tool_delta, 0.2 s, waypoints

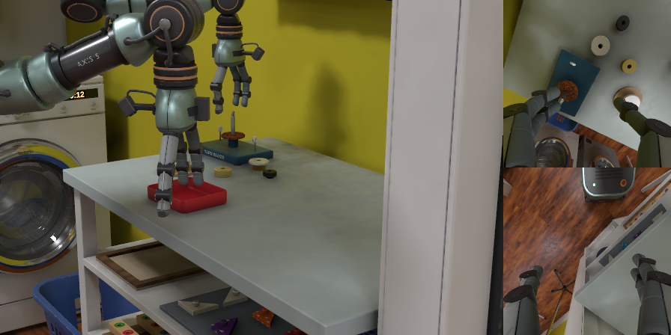R -103 343 1127, 0 100 0, 18 0 98, 126, tips 0 -75 146, 12 74 147, -12 74 147. L -49 366 1872, 0 100 0, -48 0 -88, 78, tips 0 48 146, 12 -47 147, -12 -47 146. Base. Camera 503, 0 27 96, 100 0 0

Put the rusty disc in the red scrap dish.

R500500500500500500500 L487468501500500501499t500500500i500500500m500500500 B500500500
